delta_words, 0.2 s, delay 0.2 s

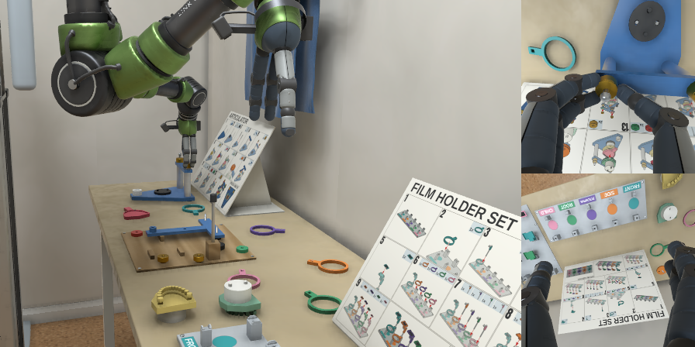R 21 89 755, -1 100 0, -21 -1 98, 126, tips 0 -75 146, 12 74 147, -12 74 147. L -223 360 1764, 2 100 -6, -30 6 95, 15, tips 0 17 144, 12 -17 145, -12 -15 145. Base. Camera 481, 1 22 98, 100 -3 0

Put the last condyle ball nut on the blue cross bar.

R away 1t500500500i500500500m500500500 L right 1 down 2 near 1 tipaway 1 cw 26 close 15t500483493i500517493m500513495 B500500500
